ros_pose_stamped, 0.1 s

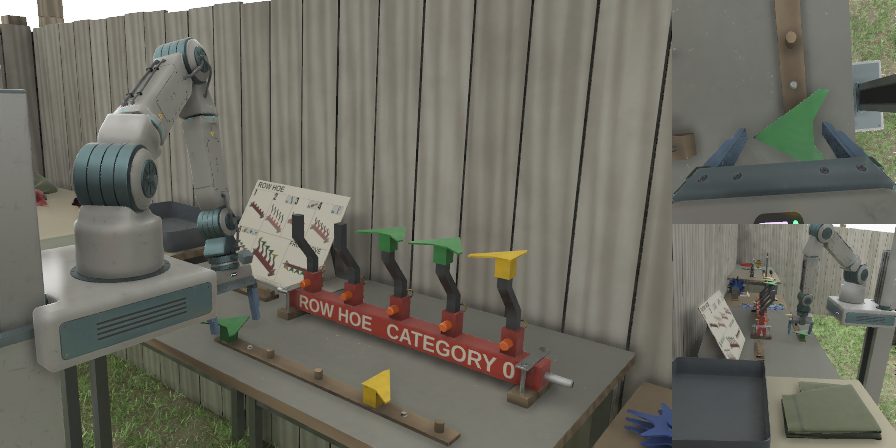R 353 44 44, 0 -26 -97, -100 1 0, 107. Base. Camera -465 -929 552, 75 63 -22, 65 -76 2
pose: {position: {x: 0.3533, y: 0.0441, z: 0.0436}, orientation: {x: 0.698, y: -0.704, z: 0.092, w: 0.093}}
gripper: {position: 0.1073}
base: {forward: 0.0000, left: 0.0000, turn_left: 0.000}

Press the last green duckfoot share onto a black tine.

pose: {position: {x: 0.3533, y: 0.0442, z: 0.0441}, orientation: {x: 0.698, y: -0.704, z: 0.092, w: 0.093}}
